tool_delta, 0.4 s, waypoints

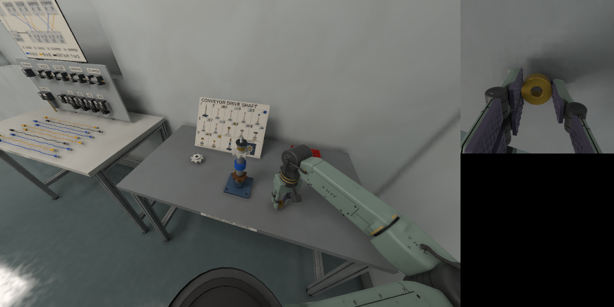R 208 566 361, 0 100 0, 99 0 13, 30. Base. Camera 604, 0 65 76, 100 0 0

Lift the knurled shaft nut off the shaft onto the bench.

R499500517500500500490 B500500500
